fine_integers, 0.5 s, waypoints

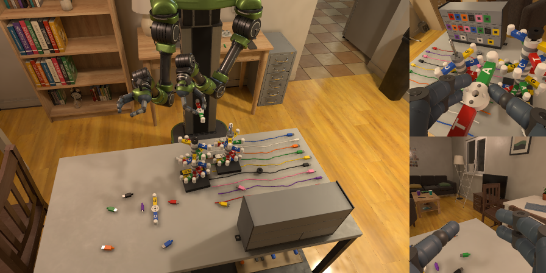R 569 -438 1097, 81 -58 -2, -57 -81 13, 44, tips 0 -31 145, 12 30 146, -12 30 147. L 554 -128 1052, 75 42 -50, 37 -90 -21, 24, tips 0 21 145, 12 -15 145, -12 -24 147. Base. Camera 1475 -298 1837, -68 15 -72, 19 98 2
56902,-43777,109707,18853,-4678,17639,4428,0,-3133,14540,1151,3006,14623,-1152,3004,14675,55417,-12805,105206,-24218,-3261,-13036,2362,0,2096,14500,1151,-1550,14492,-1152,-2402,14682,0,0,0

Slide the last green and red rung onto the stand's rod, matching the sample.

56942,-43716,109647,18858,-4676,17634,4403,0,-3139,14535,1152,2944,14616,-1151,3014,14668,61142,-5787,106784,-22374,-6907,-11532,1222,0,2103,14542,1152,-2061,14605,-1152,-1756,14600,0,2,0
